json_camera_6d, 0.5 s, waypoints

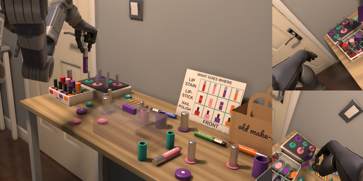R -215 -177 1404, 1 94 35, 69 -26 67, 8, tips 15 30 124, 16 62 126, 6 45 63, -10 43 56, -22 41 51. L -499 -176 1520, -2 94 33, -70 22 -68, 96, tips 15 12 123, 21 -106 124, 4 -106 125, -13 -107 122, -28 -104 102. Base. Camera 539, 2 -94 -33
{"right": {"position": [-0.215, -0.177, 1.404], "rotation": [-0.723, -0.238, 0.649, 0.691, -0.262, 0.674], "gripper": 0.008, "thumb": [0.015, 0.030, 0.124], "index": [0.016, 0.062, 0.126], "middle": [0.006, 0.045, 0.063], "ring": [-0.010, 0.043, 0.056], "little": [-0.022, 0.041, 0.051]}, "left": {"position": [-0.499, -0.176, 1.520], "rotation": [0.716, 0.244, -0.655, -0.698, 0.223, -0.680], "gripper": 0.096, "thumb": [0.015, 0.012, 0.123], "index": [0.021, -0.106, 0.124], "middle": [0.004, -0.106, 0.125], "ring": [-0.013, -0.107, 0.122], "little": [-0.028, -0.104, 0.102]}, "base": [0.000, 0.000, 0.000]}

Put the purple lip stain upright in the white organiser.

{"right": {"position": [-0.251, -0.140, 1.458], "rotation": [-0.722, -0.260, 0.641, 0.692, -0.269, 0.670], "gripper": 0.000, "thumb": [0.016, 0.038, 0.122], "index": [0.017, 0.054, 0.124], "middle": [0.006, 0.044, 0.063], "ring": [-0.010, 0.043, 0.056], "little": [-0.021, 0.041, 0.052]}, "left": {"position": [-0.499, -0.176, 1.520], "rotation": [0.715, 0.244, -0.655, -0.698, 0.223, -0.680], "gripper": 0.096, "thumb": [0.015, 0.012, 0.123], "index": [0.021, -0.106, 0.124], "middle": [0.004, -0.106, 0.125], "ring": [-0.013, -0.107, 0.122], "little": [-0.028, -0.104, 0.102]}, "base": [0.000, 0.000, 0.000]}
